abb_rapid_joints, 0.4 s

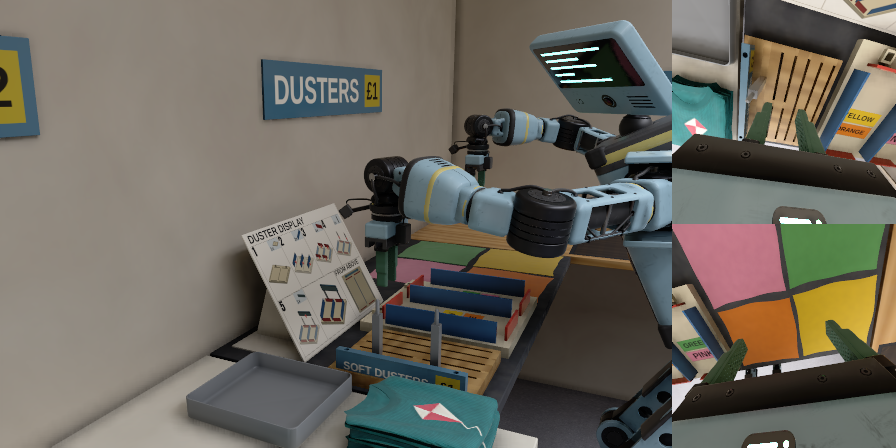R joints 135 47 -100 89 -76 94 -139, 545 -291 252, 0 1 -100, 0 -100 -1, 110. L joints 111 66 -76 84 87 -100 17, 520 481 195, 0 0 -100, 0 -100 0, 34. Torso joints 419. Base. Camera 79 1514 551, 46 -86 -21, -88 -47 -1
T_ROB_R: MoveAbsJ [134.9,46.5,-100.5,88.7,-76.2,94.1,-138.5], vmax, fine, tool0;
T_ROB_R: g_MoveTo 110.0;
T_ROB_L: MoveAbsJ [111.3,66.0,-75.6,83.9,87.2,-100.4,17.5], vmax, fine, tool0;
T_ROB_L: g_MoveTo 33.9;
Set_torso [419.5];
Set_base [0.0,0.0,0.0];

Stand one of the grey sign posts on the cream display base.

T_ROB_R: MoveAbsJ [135.0,46.5,-100.4,88.7,-76.2,94.1,-138.6], vmax, fine, tool0;
T_ROB_L: MoveAbsJ [109.3,68.4,-79.2,77.5,86.8,-94.6,8.9], vmax, fine, tool0;
Set_base [0.1,0.1,0.0];
